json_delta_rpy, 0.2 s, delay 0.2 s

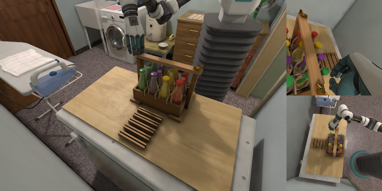R 513 -501 1127, 0 0 -100, 89 45 0, 5, tips 16 43 118, 21 60 122, 5 66 123, -12 69 122, -28 72 109. Base. Camera 1090 -344 1425, -69 -17 -70, -22 98 -3

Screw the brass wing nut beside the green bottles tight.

{"arm": {"position": {"x": -10.9, "y": 2.7, "z": -11.9}, "rotation": {"roll": 0.0, "pitch": 0.0, "yaw": 0.4}, "grip": 0.30}}
